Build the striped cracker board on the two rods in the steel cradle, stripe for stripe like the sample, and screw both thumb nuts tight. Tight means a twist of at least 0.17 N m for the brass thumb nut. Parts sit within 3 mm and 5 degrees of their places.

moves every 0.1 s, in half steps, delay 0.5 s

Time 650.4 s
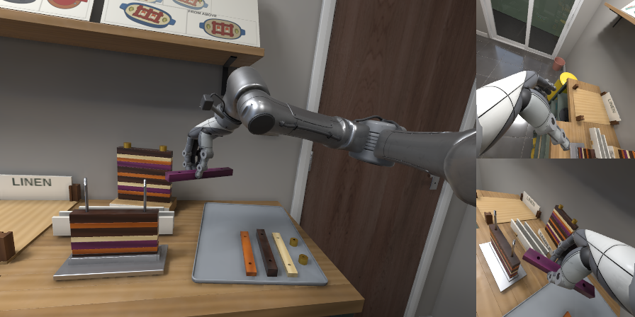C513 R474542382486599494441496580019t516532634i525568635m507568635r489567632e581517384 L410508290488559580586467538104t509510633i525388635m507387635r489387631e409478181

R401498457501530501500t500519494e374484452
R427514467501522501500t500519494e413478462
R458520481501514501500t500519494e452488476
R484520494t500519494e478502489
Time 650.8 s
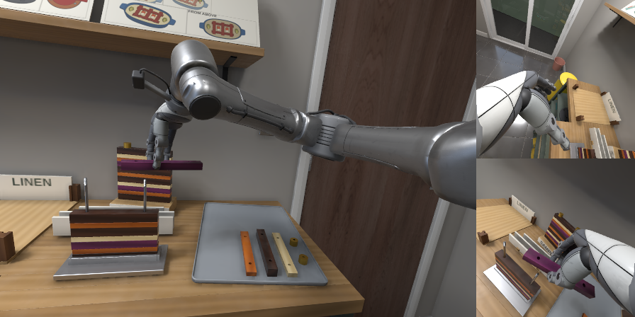C513 R455537374484599497457496590019t516532634i525568635m506568635r489567632e559516383 L410508289488559580586467538104t509510633i525388635m507387635r489387631e409478181

R494512500499504501500t500519494r500495498
R499506499t499519494
R500504497t499519494
Rt499519494r500496498
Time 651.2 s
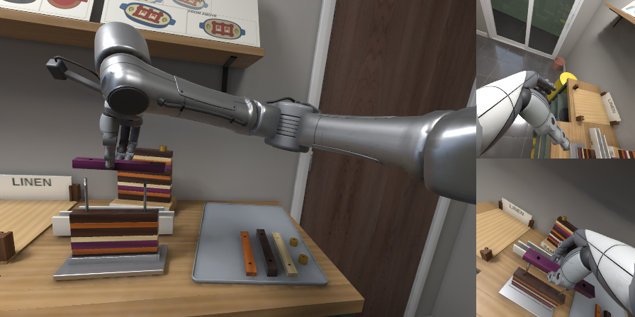C513 R437538367484599501475495597019t516532634i525568635m506568635r489567632e534511374 L410508289488559580586467538104t509510633i525388635m507387635r489387631e409477181

Rt499519494
Rt499519494
Rt499519494r500497499
R503498500t499519494
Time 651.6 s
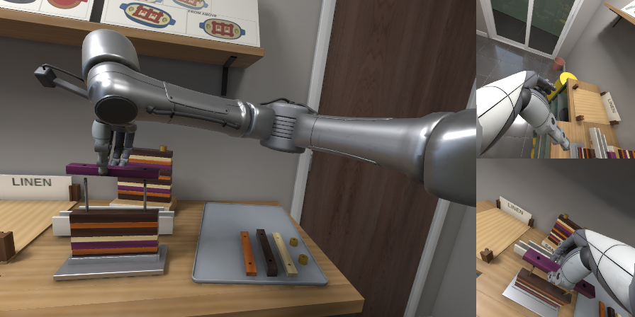C513 R435540366483599501477495597019t516532634i525568635m506568635r489566631e531512372 L410508289488559580586467538104t509510633i525388635m507387635r489387631e409478181

Rt499519494
Rt499519494
Rt499519494
R504498501t499519494
R506498503t499519494
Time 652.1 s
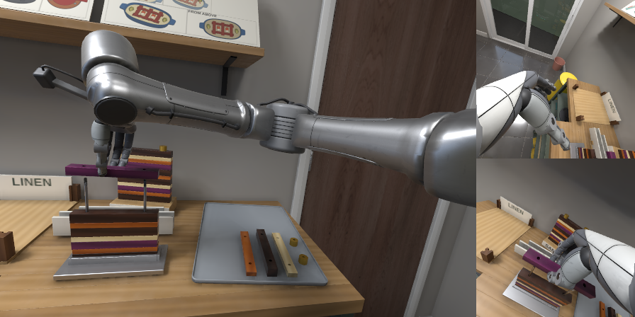C513 R435541366483599501477495597019t516532634i525568635m506568635r489567631e531512372 L410508289488559580586467538104t509510633i525388635m507387635r489387631e409478180

Rt499519494
Rt499519494
Rt499519494
Rt498519494
R503502500t498519494
R504506501500502500500t498519494
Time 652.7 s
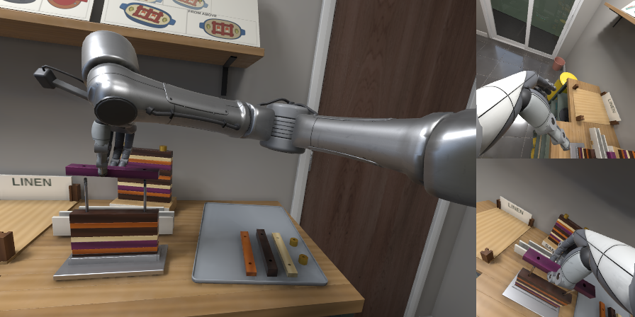C513 R435541366483599501477495597019t516532634i525568635m506568635r489567631e531512373 L410508289488559580586467538104t509510633i525388635m507387635r489387631e409478181

R504508501t498519494
R503508500t498519494
R503510500t498519494m500496499
R503510500t498519494
R503508500t498519494
R504508498500502500500t498519494
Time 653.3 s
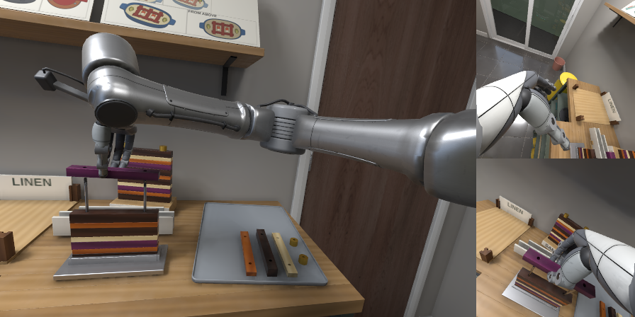C513 R435542367483599501478495597019t516532634i525568635m506568635r489567631e531513372 L410508289488559580586467538104t509510633i525388635m507387635r489387631e409478180

R506508500t498519494
R506508500t498518494
R503508500t498518494
R503508500500496500500t498518494
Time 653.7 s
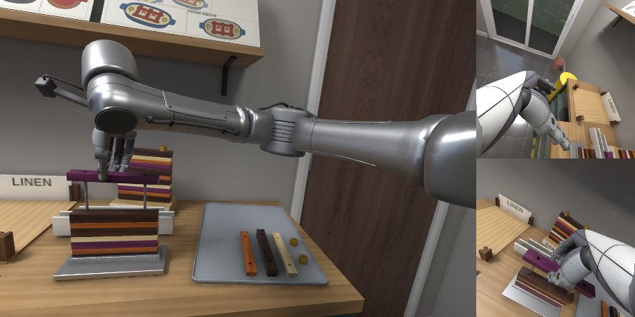C513 R435544366483599501478496597019t516532634i525568635m506568635r489567631e531514372 L410508289488559580586467538104t509510633i525388635m507387635r489387631e409478181

R503508500t498518494
R504508498t498518494
R504506498t497519494
Rt497519494
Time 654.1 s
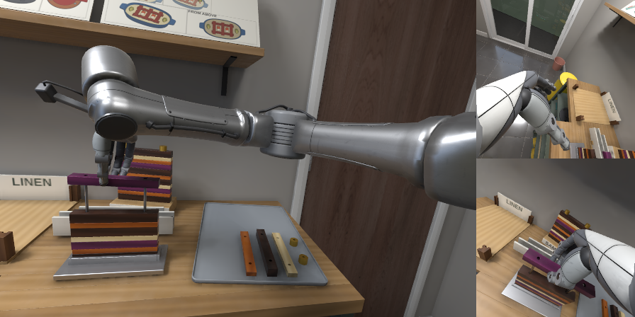C513 R435546366483599501479496598019t516532634i525568635m506568635r489567631e531515372 L410508289488559580586467538104t509510633i525388635m507387635r489387631e409478181

Rt497519494
R504498501t497519494
Rt497519494
Rt497518494
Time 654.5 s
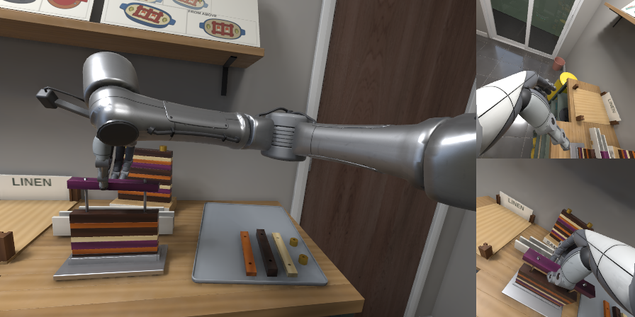C513 R435548366484599501477496597019t516532634i525568635m506568635r489567631e532517373 L410508289488559580586467538104t509510633i525388635m507387635r489387631e409478180

R503500500t497518494
R501518501496500496500t497518494
R499538501493502493500t497519494
R499552501494502495500t497519494e494520495
R501556501t498514496i499493498m500497499r500497499
R504544501t499505499i500497500m500499500r500499500
R504526498t500499500i500501500m500501500r500501500
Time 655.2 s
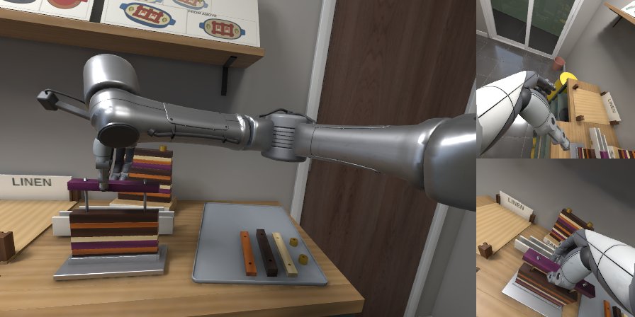C513 R435549366484599500477496597019t516532634i525568635m506568635r489567631e532517373 L410508289488559580586467538104t509510633i525388635m507387635r489387631e409478180

hold
R503502500i500501500m500501500r500501500
Rt500499500i500501500m500501500r500501500
Rt500497500i500503500m500503500r500503500
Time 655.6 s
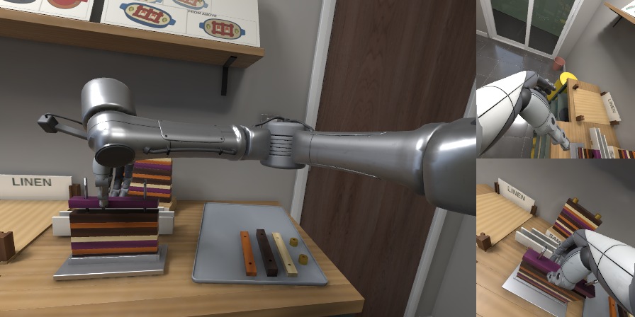C513 R435561367487599497478500598020t515532634i525568636m506568635r489567631e531522372 L410508289488559580586467538104t509510633i525388635m507387635r489387631e409478181

Rt499496500i500504500m500504500r500504500
hold
Rt500499500i500502500m500503500r500504500
R504478498
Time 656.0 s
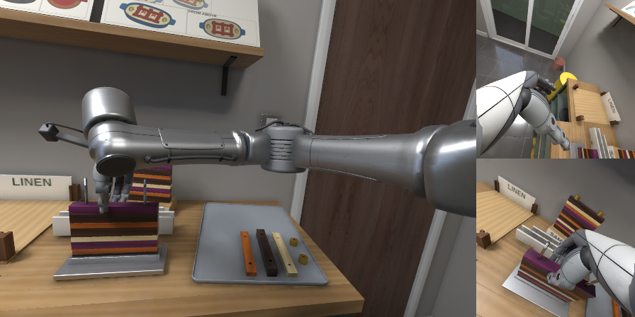C513 R435562367487599497478500598023t515530634i525569636m506569636r489568631e532523372 L410508289488559580586467538104t509510633i525388635m507387635r489387631e409478180

R504450498
R503418500
R503396500t500501500m500499500e490440499
R521404503500492500500
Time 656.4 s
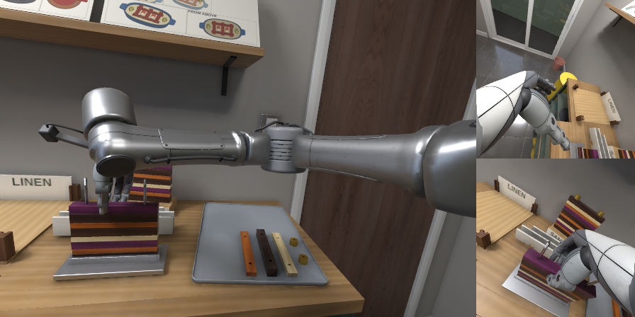C513 R435562367487599497478500598031t515527634i525573636m506573636r489573631e532523372 L410508289488559580586467538104t509510633i525388635m507387635r489387631e409478181

R554430508501482499500
R586462518500472500500
R606484522499464499500
R616498523499460499500e636502543
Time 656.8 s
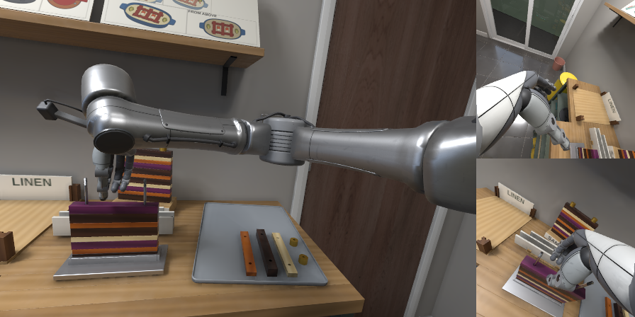C513 R435548367487599497478500598031t515527634i525574636m506574636r489575631e531515372 L410508289488559580586467538104t509510633i525388635m507387635r489387631e409478180

R617502522499460499500e641500534
R614506519499460499500e646498523
R613512520499460499500
R613518520499460499500
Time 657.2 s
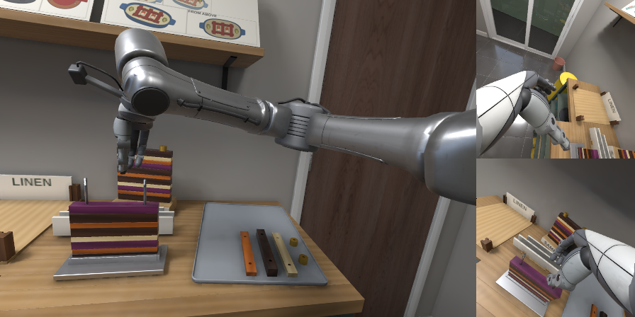C513 R449538369488599496461499592030t515528634i525574636m506573636r489575631e547511380 L410508289488559580587466537104t509510633i525388635m507387635r489387631e409478181

R613522520499460499500
R612528519499462499500
R610532521499462499500
R606540519499462501500
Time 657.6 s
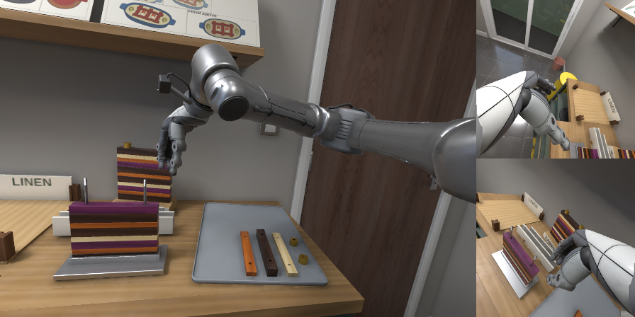C513 R470539373490599493439499579030t515528634i525574636m506573636r489575631e570511384 L410508289488559580586467537104t509510633i525388635m507387635r489387631e409478180

R600546517499462501500
R589556515499462499500
R572564513499460499500
R550572510500460500500
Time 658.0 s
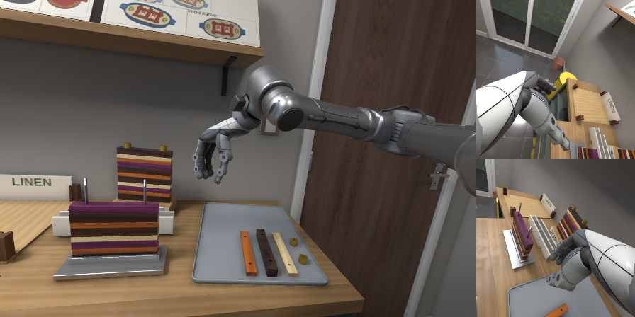C513 R493544377493599491420500560030t515528634i525574636m506573636r489575631e601509382 L411508290488559580587467537104t509510633i525388635m507387635r489387631e409478180

R534580507500462500500
R519592503499462499500
R508602500499464499500e477548520
R503594497500470500500
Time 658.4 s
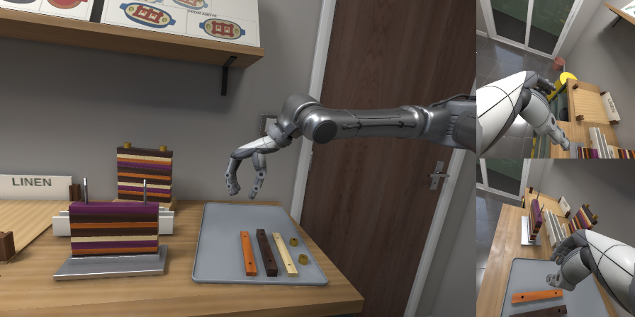C513 R514556380496599489405500531030t515528634i525574636m506573636r489575631e628499370 L411508289488559580587467537104t509510633i525388635m507387635r489387631e409478181

R500572497501478501500
R500546497501488499500
R501522499501494499500
R503508497
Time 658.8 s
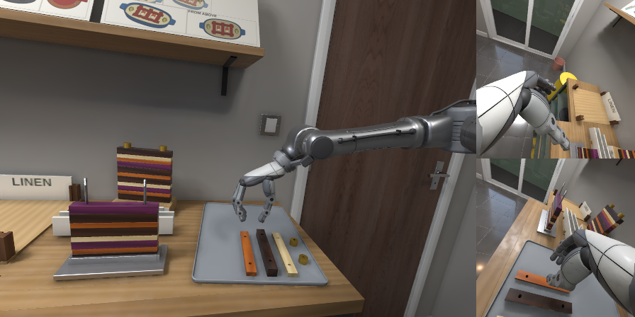C513 R518576382500599487400500505030t515528634i525574636m506573636r489575631e628505371 L411508290488559580586467538104t509510633i525388635m507387635r489387631e409478181

R503504497
R500502497
hold
hold
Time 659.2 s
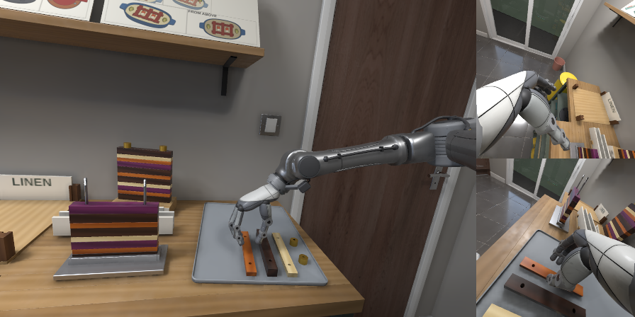C513 R518587382501599487400500493030t515528634i525574636m506573636r489575631e625511373 L411508290488559580587467538104t509510633i525388635m507387635r489387631e409478181

hold
hold
hold
R500498497
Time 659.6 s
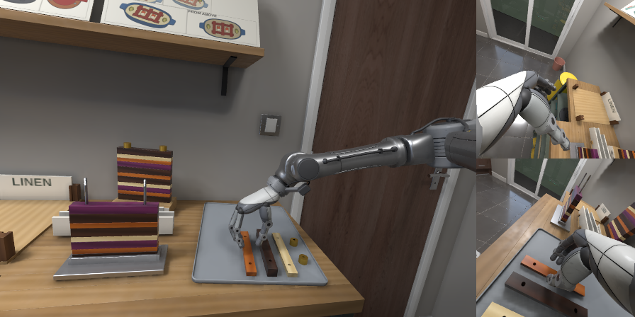C513 R518588382501599488400500493030t515528634i525574636m506573636r489575631e625512373 L411508290488559580586467538104t509510633i525388635m507387635r489387631e409478181

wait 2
R500500497
R500514497
R500530497500498500500
R500536497
R500530500501500501500
R501518499
hold
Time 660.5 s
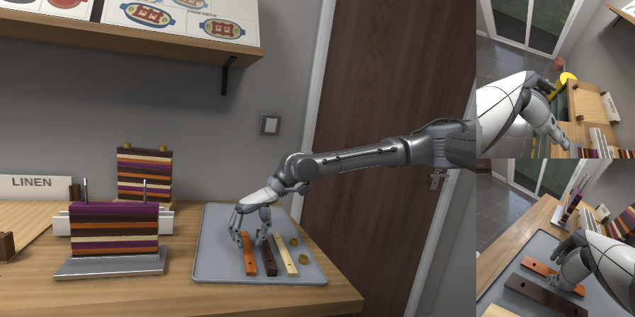C513 R518589381501599488400500493030t515528634i525574636m506573636r489575631e624513373 L411508290488559580586467538104t509510633i525388635m507387635r489387631e409478181

hold
Rt500501500i500497500m500498500r500498500
Rt501504500i500494500m500495500r500495500
Rr500495500
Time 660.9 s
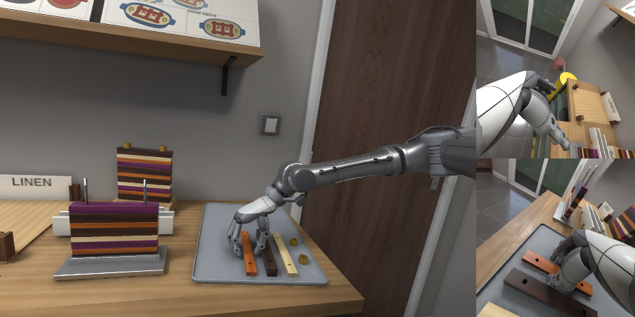C513 R518595382501599488400500493030t515528634i525574636m506573635r489575631e624517373 L410508290488559580586467538104t509510633i525388635m507387635r489387631e409478181

Rt501504500i499495500m500495500r500495500
Rt500499500i499498500m500501500r500495500
Rt501512497i499493498m500498499r500494500
Rt502524492i498487495m500495498
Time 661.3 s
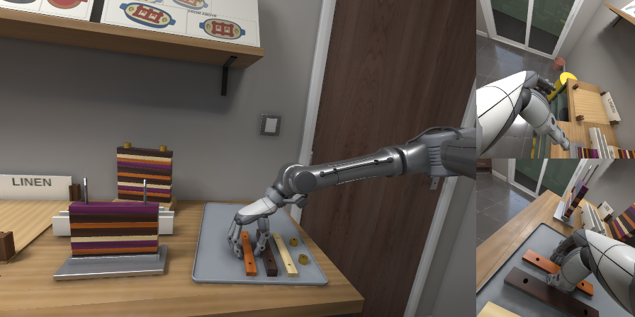C513 R518595381501599488400500493028t515528634i525572636m506572635r489574631e624517373 L410508289488559580586467538104t509510633i525388635m507387635r489387631e409478181

Rt503530489i498484494m500492497r500495498
Rt502527490i498485494m500494497r500494498
Rt502526491m500493498
Rt502525491i499485495r500495498
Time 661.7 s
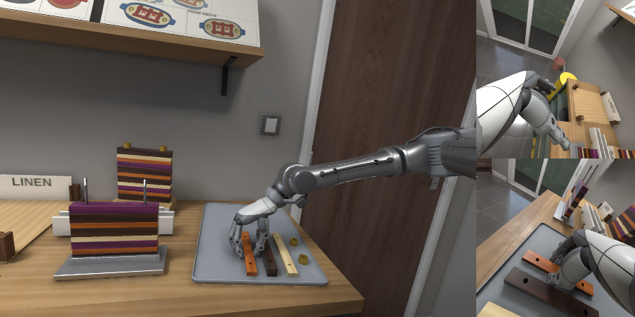C513 R518595381501599488400500493022t515530634i525567636m506569635r489567632e624517373 L411508290488559580586467538104t509510633i525388635m507387635r489387631e409478181

Rt502524491i499486495m499494498
Rt502523492i499487496m499495498
R500494497t501520493i498488496m499496498r500497499
R500468497t501519494i498489496
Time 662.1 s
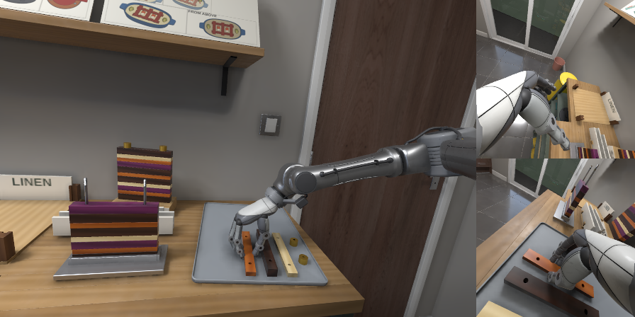C513 R518595381501599488400500493018t516532634i524567635m507567634r489566632e624517373 L411508290488559580586467538104t509510633i525388635m507387635r489387631e409478181

R499440499500502500500t501519495m500496499
R493438496500516500500t501519495i499489497
R481452494499530501500t501519494
R458450490500536503500t501519494
R437438487500538503500t500517494
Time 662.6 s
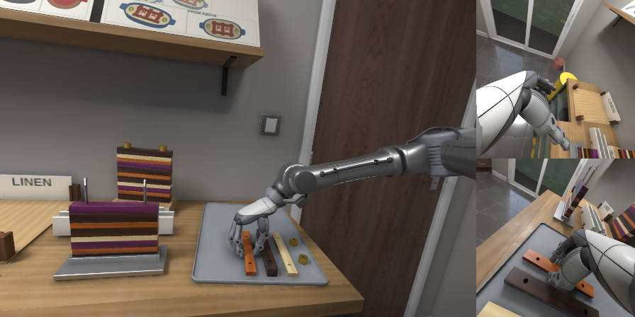C513 R518595381501599488400500493019t516532634i525567635m506567635r489566632e624517373 L411508290488559580586467538104t509510633i525388635m507387635r489387631e409478181

R422428482500534503500t500516495i499490497
R418424483501530501500t500516496i499491497m500497499
R420426482501532501500t500517495
R424430483500536503500t500517495
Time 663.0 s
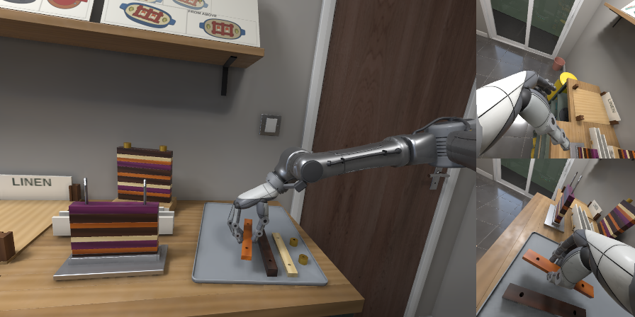C513 R513582381498599488401499510019t516532634i525567636m506567635r489567632e625512373 L411508289488559580586467538104t509510633i525388635m507387635r489387631e409478181

R427432483500538503500t500517495
R427432483500540503500t500516495
R425432482501540501500t500516495
R424434483501538501500t500516495e385492518
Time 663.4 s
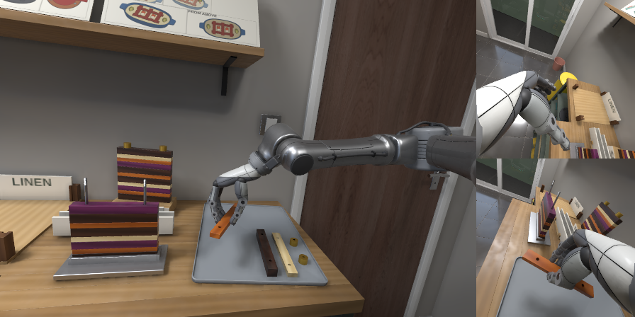C513 R497567378495599489406499533019t515531634i525567636m506567635r489567632e613517378 L410508290488559580586467538104t509510633i525388635m507387635r489387631e409478181

R420434482501538501500t500517495
R418436481501538501500t500517495
R417446479501538501500t500517495i499491497m500496498
R417458479500538503500t500517495
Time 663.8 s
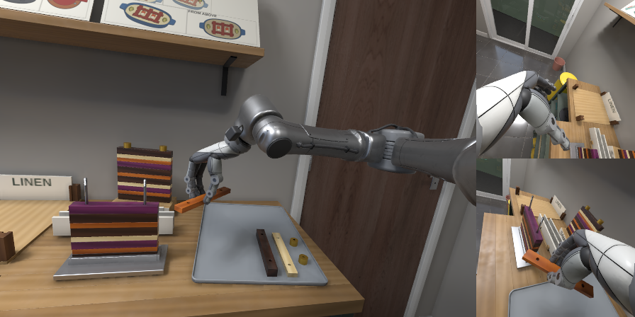C513 R481553375490599491419497559019t515532634i525567636m506567635r489567632e594520383 L411508290488559580586467538104t509510633i525388635m507387635r489387631e409478181

R418472481500540503500t500517495
R420482482501540501500t500518495
R413494481501538501500t500518495i499490497
R411502480501536501500t500519494
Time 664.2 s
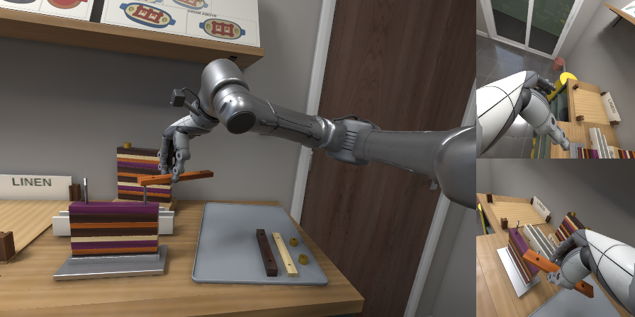C513 R464541372487599494438496579019t515532634i525567636m506567635r489567632e568516384 L410508289488559580586467538104t509510633i525388635m507387635r489387631e409478181

R434514484501528501500t500519494e417500461
R464522492501516501500t499518495e452504476
R487522499501508501500t499518495
R497514500t499518495
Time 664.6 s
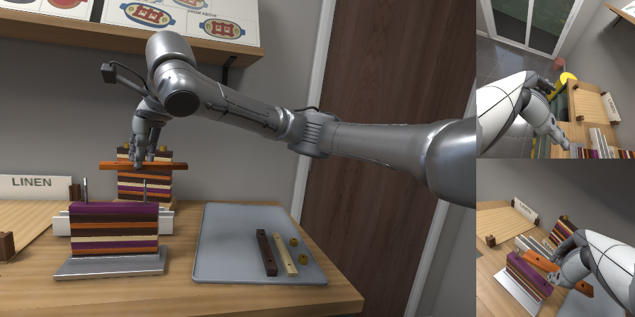C513 R446536368484599498463496593019t515532634i525567635m506567635r489567632e543514378 L410508289488559580586467538104t509510633i525388635m507387635r489387631e409478181

R500504500t499518495i498491497
R499504499500500500500t499518495
Rt499517495i499491497
Rt499517495
